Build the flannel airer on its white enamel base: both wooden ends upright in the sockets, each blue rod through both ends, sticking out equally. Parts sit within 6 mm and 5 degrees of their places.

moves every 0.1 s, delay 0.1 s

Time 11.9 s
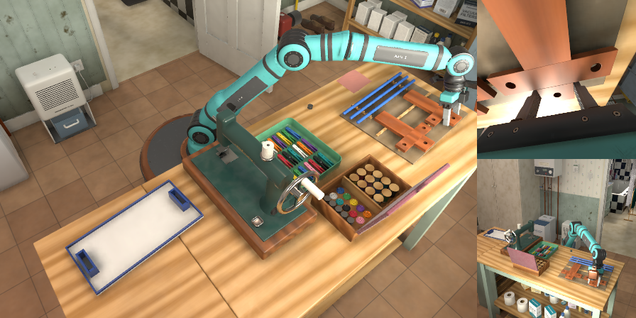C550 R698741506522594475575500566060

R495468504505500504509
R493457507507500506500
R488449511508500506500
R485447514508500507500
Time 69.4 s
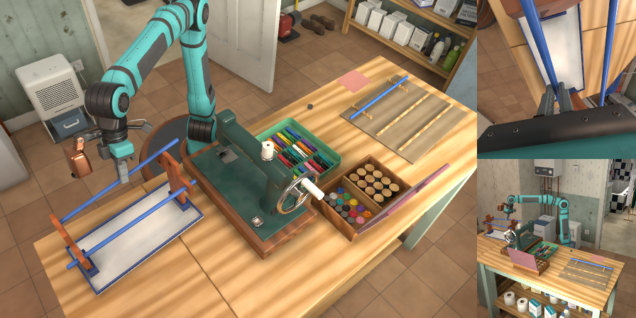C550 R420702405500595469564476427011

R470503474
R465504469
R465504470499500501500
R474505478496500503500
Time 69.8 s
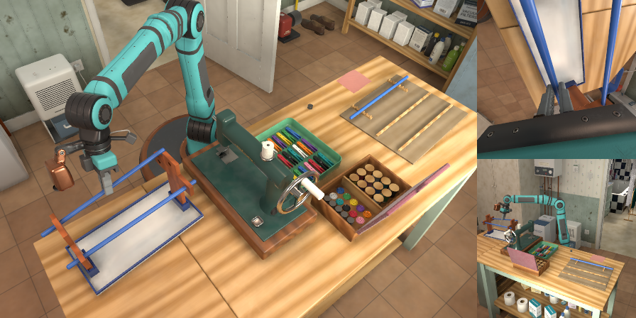C550 R410703396500595469564476427011

R485506489494500506500
R495505498494500506500
R501504503495501505500
R503503505497501503500
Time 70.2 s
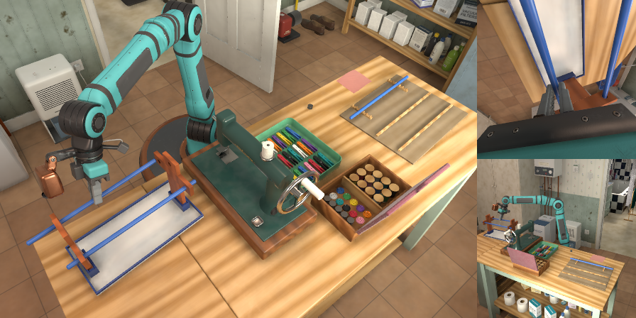C550 R405706391495593464565476428011

R506501507
R508499509
R509498509
R510498511
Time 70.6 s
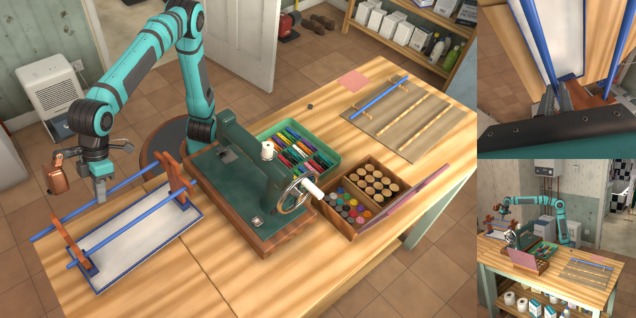C550 R407707393493592462565476428011

R512499512
R513499514
R513499514
R512499513
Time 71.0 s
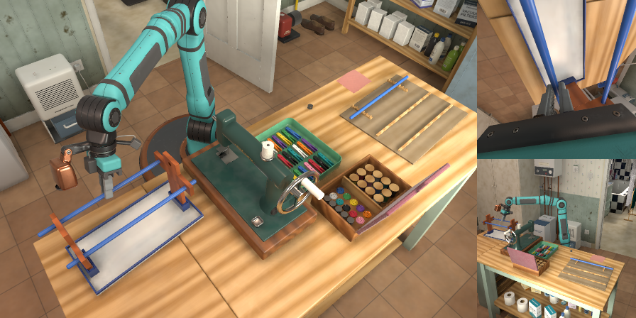C550 R411707397493592462565476428011

R510500511
R507499508
hold
hold
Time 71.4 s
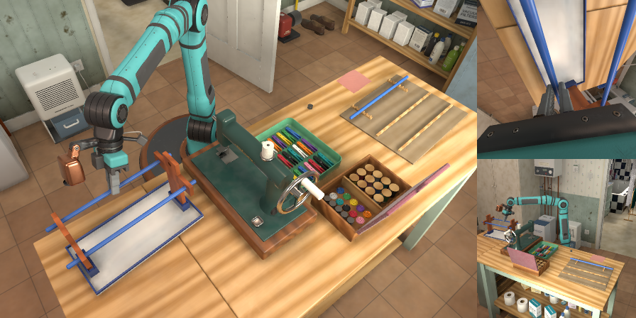C550 R414707400493592462565476428011

hold
R500499501500500500518
hold
hold
hold
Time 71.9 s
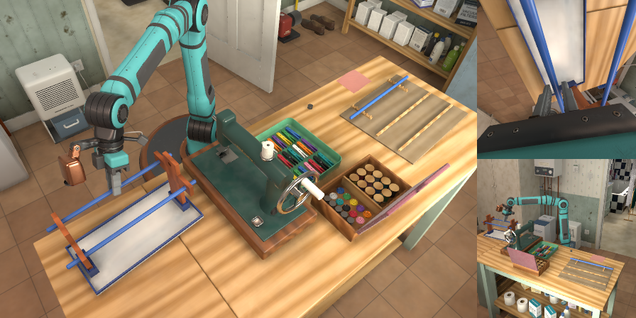C550 R414707400493592462565476428029

R499497502
R500490505
R502481509500499500500
R510470515500496501500
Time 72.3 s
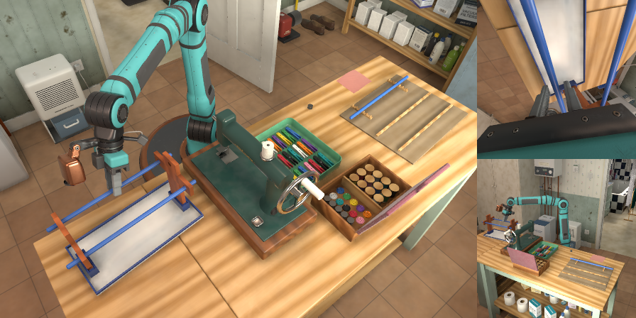C550 R414706400493592463565476428029

R520461521500491502494
R534457528500484503500
R546455534500479504500
R555457537500475504500
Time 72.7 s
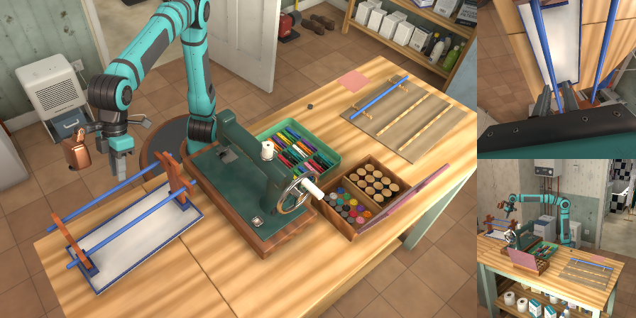C550 R420695406494592462572477434023

R560460538500474504500
R562464539500473504500
R563467540500473504500
R564470541499472504500
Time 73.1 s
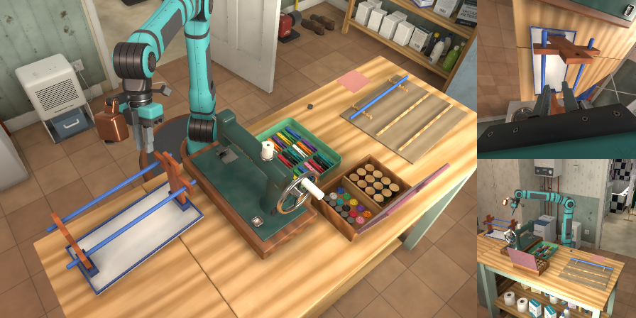C550 R440682418501592461589482458023

R565473542499472504500
R566478542499473504500
R567481543499473504500
R568485543498473504500
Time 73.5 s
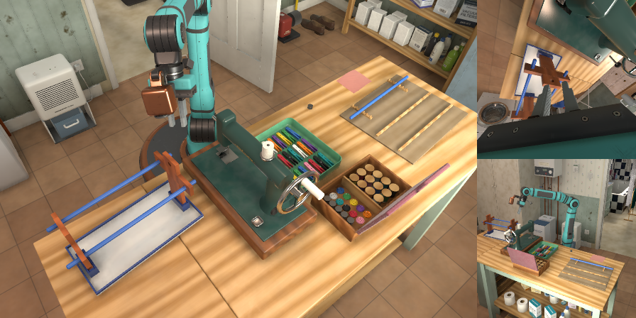C550 R462673431508592462599487489023

R569489544498473504500
R569493544498473504500
R569497544498474503500
R569500544499474503500
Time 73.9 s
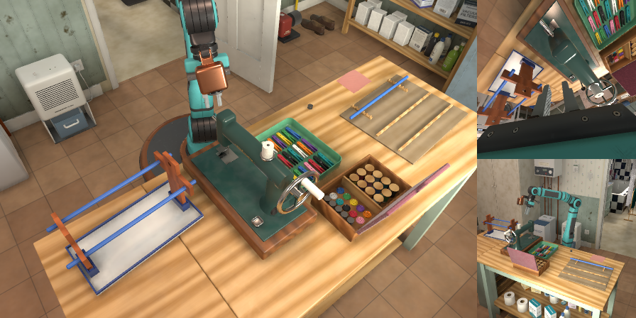C550 R485669446514592463598493520023

R569504544499474503500
R569508543499474504500
R568511543498475503500
R568515543498475503500
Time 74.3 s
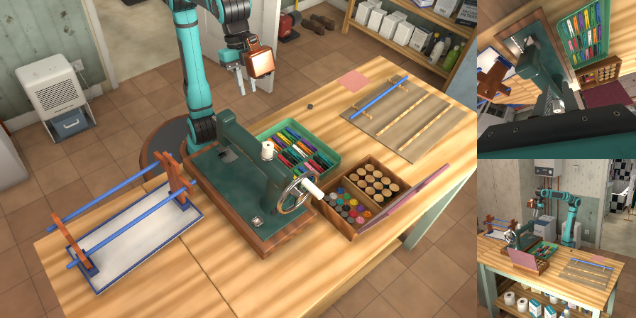C550 R508669460520592466588499548023

R568518542499475503500
R568520542499475503500
R567523541499476503500
R567524542499476503500
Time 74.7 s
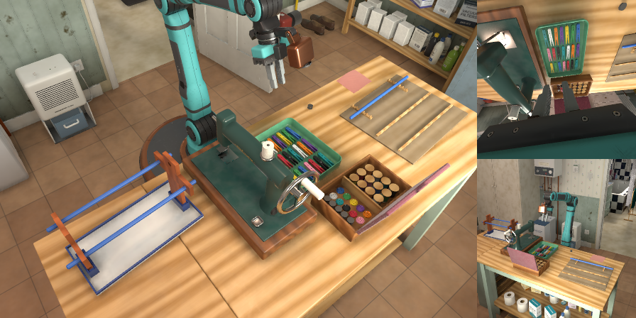C550 R531675474524593471570504571023

R566526541499476503500
R566528541499476503500
R565529540499475502500
R565530540500475502500
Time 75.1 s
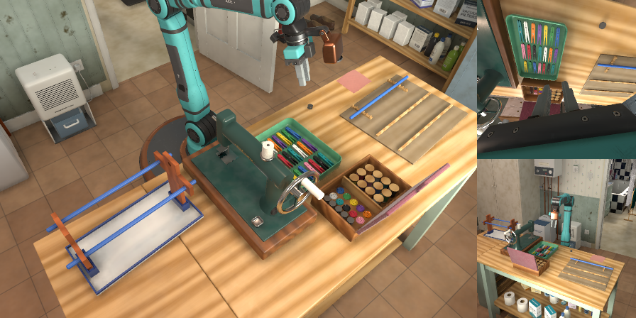C550 R553684488527593476547509588023

R565532539500475502500
R565533539500476502500
R564533539499475501500
R564533539499475501500
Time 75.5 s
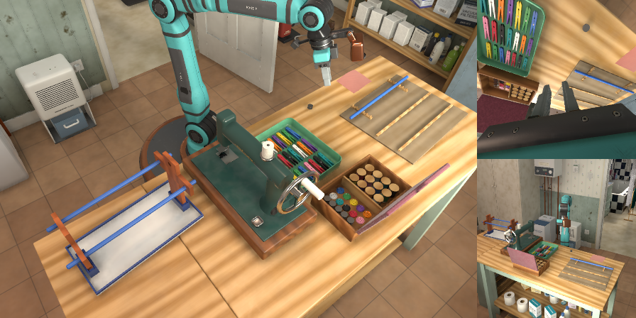C550 R575694501530594483520511597023

R564534538499475501500
R564535538499474501500
R564535538499474500500
R564535538499474499500
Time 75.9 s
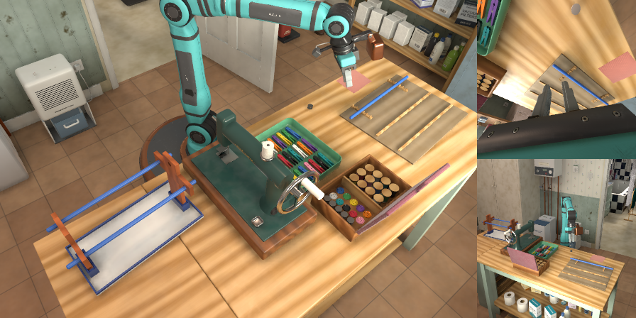C550 R597705514532594491491513599023

R564535537499474499500
R564535536499473499500
R562535535499473499500
R557532532499475498500
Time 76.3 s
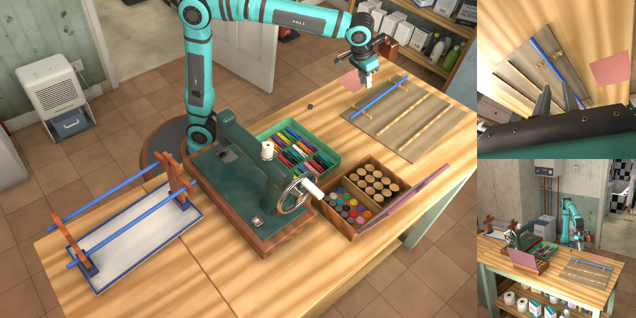C550 R618717526533594499461515591023

R549529528499479498500
R536524520499484498500
R524518513500489499500
R512510507500494499500
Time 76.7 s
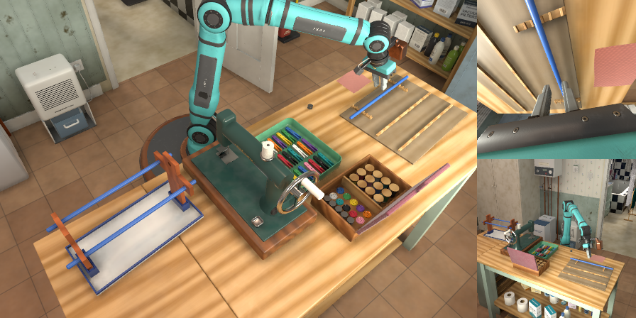C550 R636727536534594506439517577023

hold
hold
hold
hold
